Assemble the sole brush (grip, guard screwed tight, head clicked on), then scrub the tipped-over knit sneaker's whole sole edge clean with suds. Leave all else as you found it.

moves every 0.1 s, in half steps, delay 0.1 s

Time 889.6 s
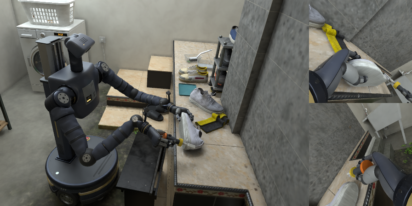C532 R535696473596526504505499400017t515530624i523563625m506562625r490543556l478542551e426722463 L560706536511508401401503489053t515488624i521422625m505418625r488421622l473423609e472722634

R501508492498498498500
hold
hold
R499500504508502501500
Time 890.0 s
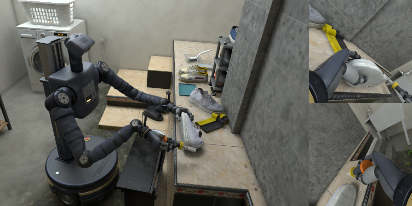C532 R536699471597525505506497400017t515530624i523563625m506562625r490543556l478542551e424723461 L560706536511508401401503489053t515488624i521422625m505418625r488421622l473423609e472722634

R497500506516502500500
R495498511522502499500
R496498513528504498500e511504519
R496498515532506500500e513504522
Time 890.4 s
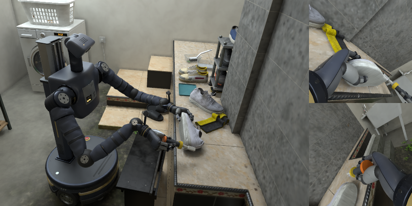C532 R535698472597525507505507400017t515530624i523563625m506562625r490543556l478542551e425724464 L560706536511508401401503489053t515488624i521422625m505418625r488421622l473423609e472722634

R496498515532506500500e513506524
R496500515530504500500e511508525
R496504515526504499500e509508521
R498508516516502500500
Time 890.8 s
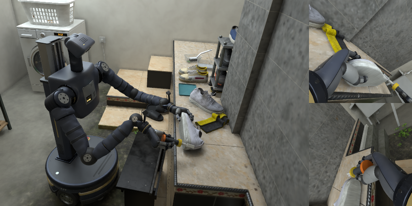C532 R534698476597523509501531405017t515530624i523563625m506562625r490543556l478542551e427725469 L560706536511508401401503489053t515488624i521422625m505418625r488421622l473423609e472722634

R498512518
R500510516500500500500
R502508512
R509508507504500499500 Lt500464492m500510498r500505500
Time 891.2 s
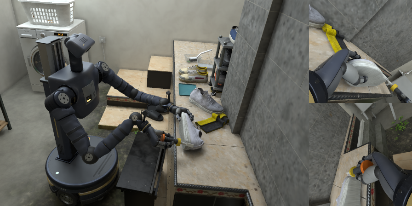C532 R534700479597522509500537407017t516531624i524564626m506562625r490543556l478542551e428727472 L560706536511508401401503489053t515488624i521422625m504418625r488421622l473423609e472722634

R514508502508498501500t501510497
R506506499508498501500
R490504497508498501500
R481506496510498501500
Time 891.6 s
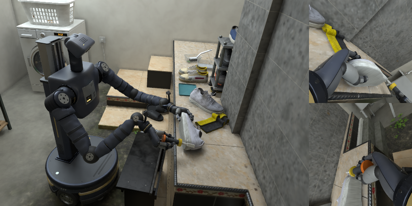C532 R535701479597521509500541409017t516531624i524564626m506562625r490543556l478542551e428727473 L560706536511508401401503489053t515489624i521422625m504418625r488421622l473423609e472722634

R481506494512498502500t499511497i498488496
R497506496510498503500
R514506496510500501500
R522506497510500501500
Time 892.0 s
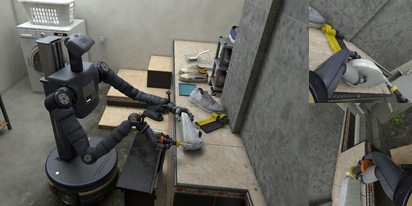C532 R532702478597520511500548412017t516531624i524564626m506562625r490543556l478542551e426729473 L560706536511508401401503490053t515488624i521422625m504418625r488421622l473423609e473722634

R520506497510498503500
R504506497510498503500e501496496
R488506498510500501500
R479506497510500501500
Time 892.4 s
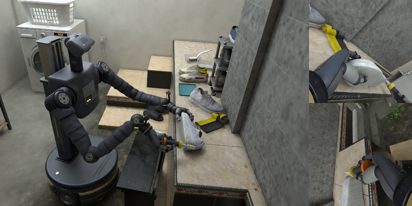C532 R535703477597520512499555416017t516531624i524564626m506562625r490543556l478542551e428728474 L560706536511508401401503489053t515488624i521422625m504418625r488421622l473423609e472722634

R481504496510498501500
R496504497510498501500
R512506498510498501500
R522506499510500501500
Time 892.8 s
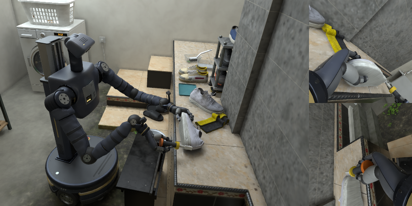C532 R532705477597519513499561421017t516531624i524564626m506562625r490543556l478542551e425730474 L560706536511508401401503489053t515488624i521422625m504418625r488421622l473423609e472722634

R520506499508500503500
R506506499506498503500
R490506499504498501500
R482508500504498501500t498512497i498487496
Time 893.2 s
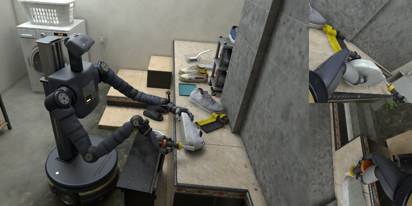C532 R535705476597518514499566425017t516531624i524564626m506562625r490543556l478542551e427729476 L560706536512508401401503488053t515489625i521423625m504419624r488422622l473423609e472723633

R482508500504498501500
R496506501504500501500
R512506502504500501500t498511497i498489497e506496497
R512504502t498510497m500496499 L500504500500500500500
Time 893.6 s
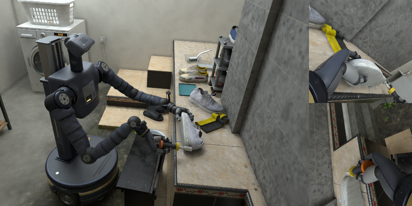C532 R532707476597518514498568427017t516531624i524564626m506562625r490543556l478542551e425731476 L560706536511508401401503489053t515489625i521423625m504418625r488421622l473423609e472722634

Rt498509498i498490497m500497499
Rt498508498 Lt498464491r501506499
Rt498507498i498491497
Rm500497499
Rt498506498i498492497m500498499
R502500502t498507498i498490497m500497499
R510502501502498500500t498509498i498489497
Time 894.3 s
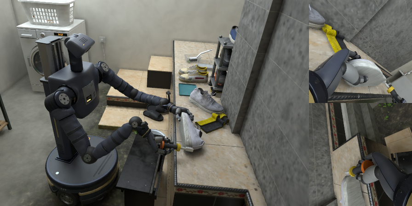C532 R534707476597518514498569428018t516531624i524564626m506562625r490543556l478542551e426730475 L560706536511508401401503489053t515489625i521423625m504418625r488422622l473423609e472722634

R516504502504498499500t498512497i498488497m500495498
R504504501506498501500t498513496i498488496m500494498
R488504502506498501500t498511497m500495498
R480504501504498501500t498509497i498489497
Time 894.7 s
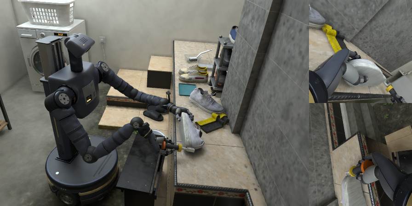C532 R535708476597517515498571430017t516531624i525564626m506562625r490543556l478542551e427730476 L560706536512508401401503489053t515489625i521423625m504419625r488422622l473423609e472723634

R482502500504498501500i498490497m500496498
R498504502504498501500t498508498m500497499
R514504502
R523504503502498500500t498509497i497488496m500496498
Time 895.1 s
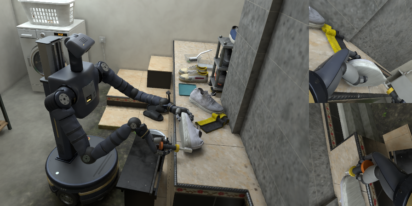C532 R532709476597517516498573432017t516531624i525564626m506562625r490543556l478542551e425731476 L560706536511508401401503489053t514488624i521423625m504418625r488421622l473423609e473722634

R521504503504498499500
R506504503t498509498i498490497
R490502503502498500500t498511497i498488496m500495498
R482502502502498502500t499514496i498486496m500494498
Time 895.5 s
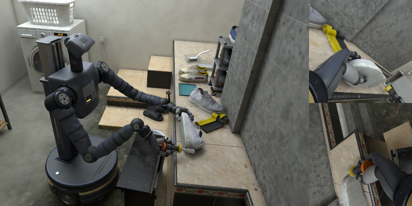C532 R536710476597517516498575434017t516531624i524564626m506562625r490543556l478542551e426731477 L560706536512508401401503489053t515489625i521423625m504419625r488422622l473423609e472723634

R484502504502498502500
R501504504502498500500t498512496
R515504504t498511497i497488496m500495498e506494497
R520498501t498510497
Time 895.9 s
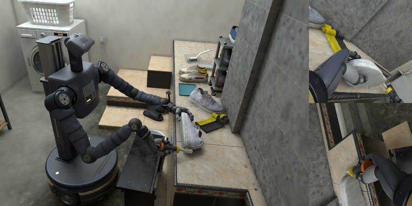C532 R533710476597517516498576435017t516532624i525564626m506562625r490543556l478542551e425732478 L560706536511508401401503490053t514488624i521423625m504418625r488421622l473423609e473722634

R516494502498498500500t498509498i497489497m500496499
R500492502496498501500i498489497
R484490500494498501500
R476488499492498499500t498508498i498489497m500496498
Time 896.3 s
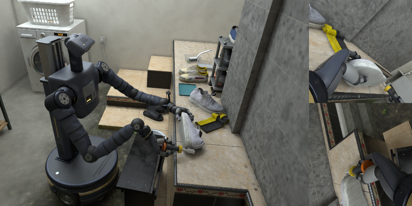C532 R536710476597517516498575434017t516531624i524565626m506563625r490543556l478542551e426730477 L560706537511508401401503489053t515489625i521423625m504418625r488421622l473423609e472722634

R478488501492498499500t498506498i498490497m500497498
R496490501490498499500t499505499i498492498m500497499
R514490502490498499500t499504499
R523490503492498499500t499506498i498490497
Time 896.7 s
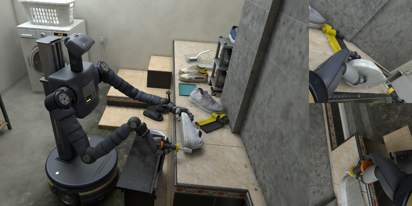C532 R532708476597518515498570429018t515531624i524565626m506563625r490543556l478542551e425731476 L560706536511508401401503490053t514488624i521423625m504418625r488421622l473423609e473722635

R519490504492498499500
R504490503492498499500i499491497
R488490504490498499500t500509498i498489497m500495498
R480488505486498500500t501511498e488500483
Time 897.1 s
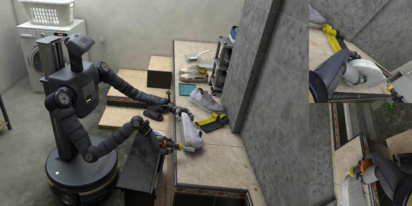C532 R535706476597518514498566425018t515531624i524564626m506563625r490543556l478542551e427729476 L560706537511508401401503489053t515489624i521423625m504418625r488421622l473423609e472722634

R481488507484498500500t501512497i498488497m500494498
R497488506482498498500t500511497i498488496
R513492508482498500500t500509498i498490497m500496499
R521492509482498500500t500506498i498491497
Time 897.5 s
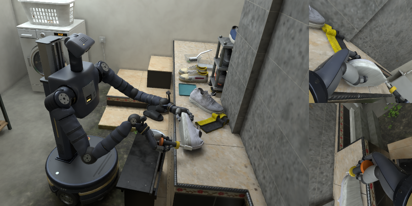C532 R532704477597520512499556417017t515531624i525564626m507563625r490543556l478542551e426729474 L560706536511508401401503489053t515489624i521423625m504418625r488421622l473423609e472722634

R519492510482498498500t500505499i498492498m500498499
R504490512482498498500t500504499i498493498
R489492509484498500500
R490492499t500505499
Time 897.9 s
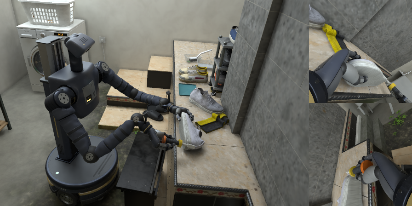C532 R535702479597521510500544410018t515531624i524564626m507563625r490543556l478542551e428727474 L560706536511508401401503489053t515489624i521423625m504418625r488421622l473423609e472722634

R496492488t500506498i498490497m500496499
R501490476502498500500t500507498e499492480
R502486467t501508498e499488476
R504490471482496500500t502510498e494488472
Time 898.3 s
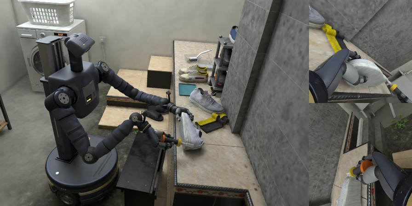C532 R534700477597521510500541409018t515530624i524563625m507562625r490543556l478542551e427727471 L560706536511508401401503489053t515489624i521423625m504418625r488421622l473423609e472722634

R506494483460494501500e488488469
R506500487450494503500e486488468
R507500489450494503500e486488470
R505500491462494501500t501508498i499493498m500498499e489492477
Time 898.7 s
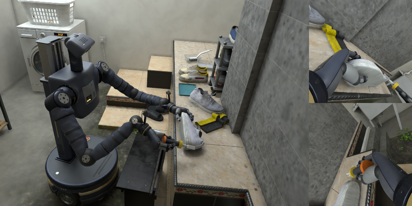C532 R535699472597524508504518402018t515530624i524563625m507562625r490543556l478542551e425724465 L560706536511508401401503489053t515489624i521423625m504418625r488421622l473423609e472722634

R501500496476496499500t501507498e492494485
R500500498488498500500i499494498
Rt502506498
Rt502508498i499493498
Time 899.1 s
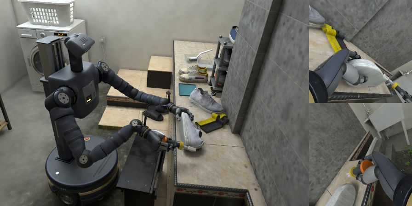C532 R536699471596526505507497400018t515530624i524563626m506562625r490543556l478542551e423723461 L560706536511508401401503489053t515489624i521423625m504418625r488421622l473423609e472722634

Rt502510498i499492498m500497499
Rt502513497i499491497m500496498
hold
R500502500502502500500t502511497
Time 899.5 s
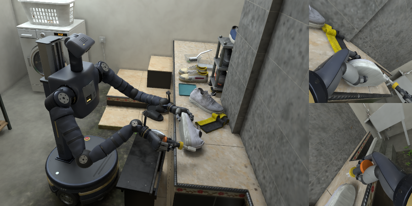C532 R536699471596526506507497400017t515530624i524563626m506562625r490543556l478542551e423723461 L560706536511508401401503489053t515489624i521423625m504418625r488421622l473423609e472722634

R500504500510502501500t502510498i498492498m500497499
R500506498520502501500
R499510496533502502500
R497514494540504501500t502508498i498493498
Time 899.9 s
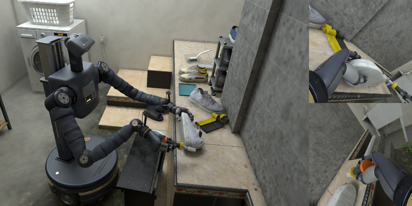C532 R536699471596526506505504400017t515530624i524563626m507562625r490543556l478542551e424723462 L560706536511508401401503489053t515489624i521423625m504418625r488421622l473423609e472722634

R497514494545504502500t502506498m500498499e504508514
R497514494545504502500t502504499i499495498m500499500e506504511
R497514494545504502500r500499501l500499501e506506515
R497516494545504502500t502507498i499494498e504508518
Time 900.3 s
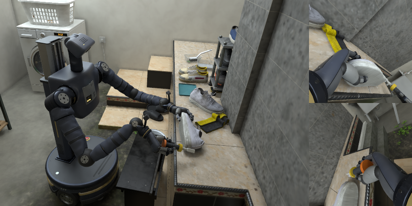C532 R535702470596524512502536407018t515530624i524563626m507562625r490543556l478542551e425725466 L560706536511508401401503489053t515489624i521423625m504418625r488421622l473423609e472722634

R497516494545504502500t501509498i499493498m500497499e504508518
R499516494545504502500t501510497i499492497m500496498e504506518
R497516494545504502500t501511497i499491497r500501499l500501499e504506516
R497516494545504502500t502511497e504506516 Lt500464491i500521495r500505500
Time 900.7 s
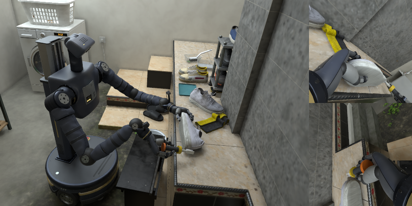C532 R535706469596521517499565424018t515530624i524563625m506562625r490542557l478541552e426727470 L560706536511508401401503489053t515489624i521423625m504418625r488421622l473423609e472722634

R497516496545504502500t502513496m500495498e506506517
R497514496543504502500i498490497e506506515
R499510504533502502500t502513496
R500506512520502501500
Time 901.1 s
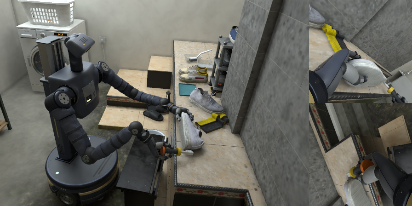C532 R534709468597516520496587451017t515531624i525563625m507562625r490543556l478542551e426728473 L560706536511508401401503489053t515488624i522423625m504418625r488421622l473423609e472722634

R498500518510502501500
R499496522
R500496518
R502498514502500500500
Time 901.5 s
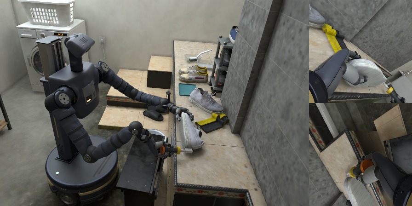C532 R534709472597515520495591459017t515531624i525563625m507562625r490543556l478542551e427729476 L560706536511508401401503489053t515488624i522423625m504418625r488421622l473423609e472722634

R509502509504500499500
R515504504508498501500
R504506499510498501500 Lm500509499r501506499
R488504500510500499500
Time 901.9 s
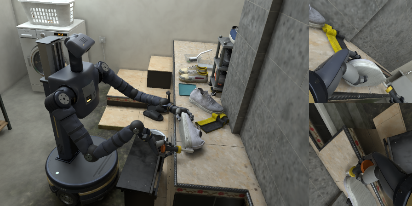C532 R535710474597515521494592462017t516531624i525563625m507562625r490543556l478542551e429729478 L560706536511508401401503489053t516488625i522423625m504418625r488421622l473423609e472723634

R480504499512500500500
R480506499514500500500t501512497
R496506501514498500500
R512506500514498500500
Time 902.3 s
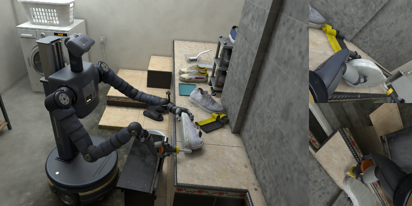C532 R532711473597513521494596471017t516531624i525563625m507562625r490543556l478542551e427731479 L560706536511508401401503489053t516488624i522422625m504418625r488421622l473423609e472722634

R522506501512500500500
R520506499512500500500
R504506499512500498500t501511497i497490497m499496499e498500498
R488506500510500499500
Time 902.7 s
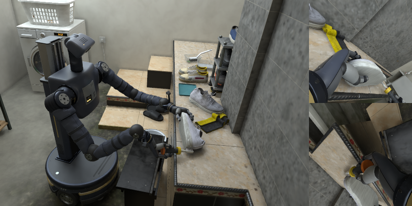C532 R535712473597511522493598481017t516531624i525563625m507562625r490543556l478542551e429730480 L560706537512508401401503488053t516488625i522423625m504418625r488422622l473423609e472723634

R480506501510498501500
R480504501510498501500t501510497i498490497
R496506503510500501500i498491497
R512506502508500501500
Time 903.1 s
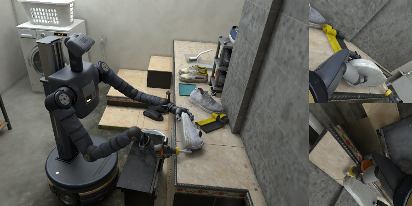C532 R532713473597509523493599488017t517531624i524564626m506562625r490543556l478542551e426732480 L560706536511508401401503489053t515488624i522423625m504418625r488421622l473423609e472722634

R520504501508500499500t500509498i498490497
R518504502508500499500t500510497i499489497
R504504501508498499500t500511497m500495498 Lt498464491i498522495
R488504502508498501500
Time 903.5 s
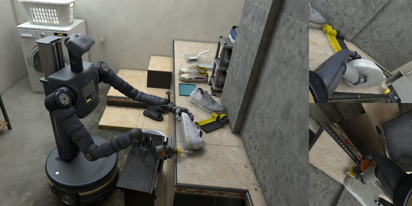C532 R535715473597508523493600495017t517531624i524564625m506562625r490543556l478542551e428731482 L560706537512508401401503488053t516488625i522422625m504418625r488422622l473423609e472723634

R478504503508500501500t500511497m500496498
R480504503508500499500
R496504503508500499500t499510498m500497499
R512504502508500501500
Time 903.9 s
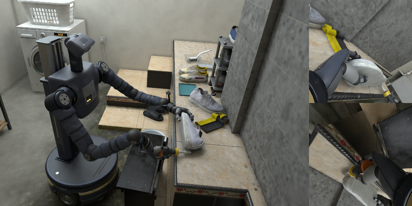C532 R532715474597506524493600501017t517531624i525564626m506562625r490543556l478542551e426733483 L560706536511508401401503489053t515488624i521422625m504418625r488421622l473423609e472722634

hold
R504500501t500508498i498492498
R500500500t500506498i498493498m500498499
Rt500504498m500499499
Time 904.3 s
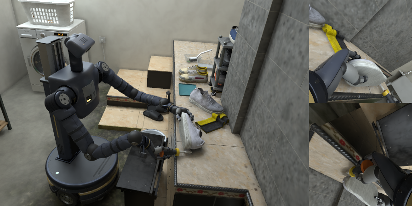C532 R533716474597506523493600504017t516531624i525564626m506562625r490543556l478542551e427732483 L560706536511508401401503489053t515488624i521422625m504418625r488421622l473423609e472722634

Rt499503499i498494498r500499501l501499501
Rt499505499i498493498
Rt500510497i498491497m500496499
R492496499496498499500t501516495i498488496m500494498
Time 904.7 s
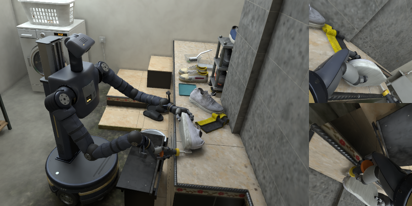C532 R533716474597506524493600504018t516530624i524564626m506563625r490542557l478541552e427732483 L560706536511508401401503489053t515488624i521422625m504418625r488421622l473423609e472722634

R486492500492498499500r500501499
R496492499490498499500t500514496l500501499
R512494498490500499500t500513496
R522494499490500499500
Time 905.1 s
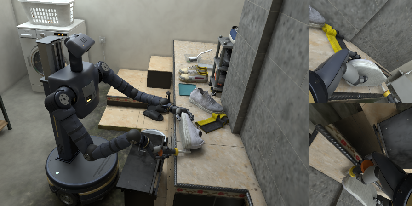C532 R532715474597507524493600498017t516531624i524564625m506562625r490543556l478542551e426733482 L560706536511508401401503489053t515488624i521422625m504418625r488421622l473423609e472722634

R520492499490498499500
R504492499490498499500
R488492500488500500500
R480492499488500500500t500512497
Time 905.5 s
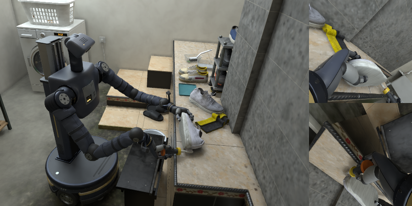C532 R535714474597509523493599490017t516531624i524564625m506562625r490543556l478542551e428731482 L560706536511508401401503489053t515488624i521422625m504418625r488421622l473423609e472722634

R482492500488498500500
R496492501486498498500i498489497m500495498
R512490500486498498500i498490497e504490487
R522490501484498500500t500511497m500496498
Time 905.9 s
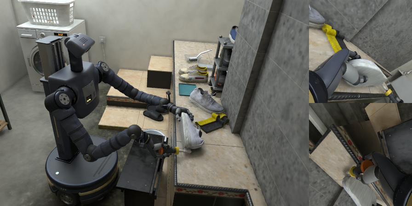C532 R533712474597511523494598480017t516531624i524564626m506562625r490543556l478542551e427732480 L560706537511508401401503489053t515488624i521422625m504418625r488421622l473423609e472722634

R520492501484498500500t500509497i499491497
R504492503484498498500m500496499
R486490502484500498500i498490497
R478490503486500498500t500512497i498489497m500495499
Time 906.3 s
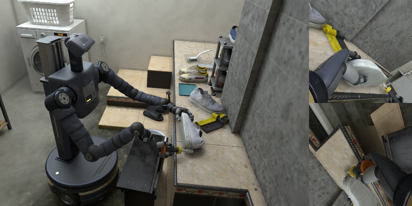C532 R535711474597514522494594467017t515531624i525564625m506563625r490543556l478542551e428729478 L560706537511508401401503489053t515488624i521422625m504418625r488421622l473423609e472722634

R482492502488498500500t501513496i498488496m500494497
R498492500488498500500
R512492500490498499500t500512497m500494498
R520492501492498499500
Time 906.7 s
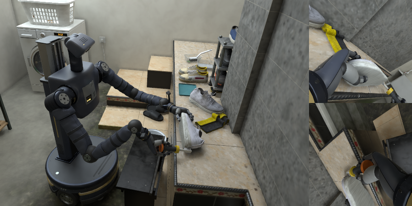C532 R533709474597516520494591458017t516531624i525564625m506563625r490543556l478542551e427730477 L560706536511508401401503489053t514488624i521422625m504418625r488421622l473423609e472722634

R519494504492498499500
R505492505490500499500
R489492506488500498500t500511497i497490497m500495498
R480492505486498498500t500510497m500496498
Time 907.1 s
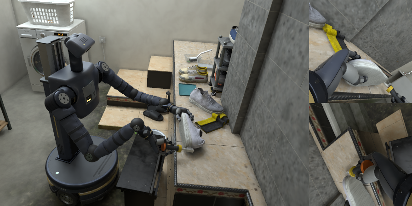C532 R535707474597517519494587451017t516531624i525564625m506562625r490543556l478542551e429728477 L560706536512508401401503489053t515488624i521422625m504418625r488421622l473423609e472723634

R480492505484498500500t500509498i498491498
R497490504482498500500t500508498m500496499e498496486 Lm501510498
R511492505480498499500i498489497e506490487
R512494496t499507498i498490497m500496499
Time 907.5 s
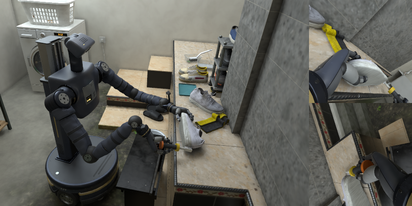C532 R533706475597519517495580440017t516531624i525565626m506563625r490543556l478542551e428728475 L560706536511508401401503489053t514488624i521422625m504418625r488421622l473423609e472722634

R506496487496498499500t499506498i498491497
R503494475498498500500t499506499m500497499
R502492467494498501500m500498499
R501492476480498499500t501509498m500497499
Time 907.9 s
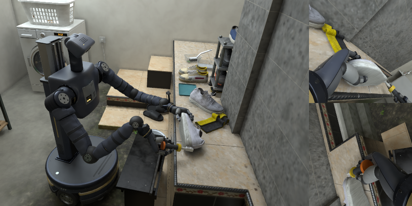C532 R534704471597519517496577436018t514530624i524563625m506562625r490543556l478542551e428727473 L560706536511508401401503489053t514488624i521422625m504418625r488421622l473423609e472722634

R501492492464496499500
R502490502455496498500t502507498i499493498m500497499
R503488504455496498500t502506498m500498499e493492477
R503488504455496498500e493490477
